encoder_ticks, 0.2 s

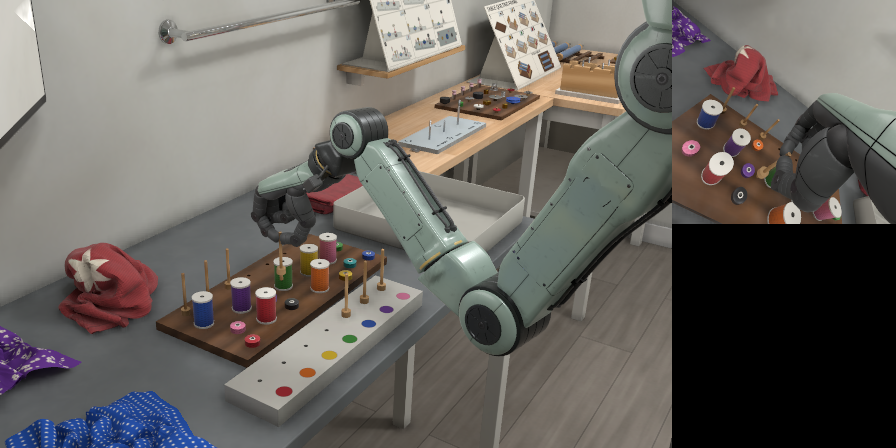R joints -16 21 109 7 -89 -9, 648 209 130, 8 3 -100, 89 45 9, 0, tips 22 45 128, 25 64 130, 8 54 76, -14 52 67. Torso joints 570. Base. Camera -435 684 701, 80 -43 -41, -47 -88 1
1867,2287,3289,2129,1041,1947,0,22,45,128,25,64,130,8,54,76,-14,52,67,570,0,0,2048

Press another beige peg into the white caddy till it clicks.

1855,2218,3386,2123,1006,1959,0,23,52,125,26,57,127,8,54,76,-14,52,67,570,0,0,2048
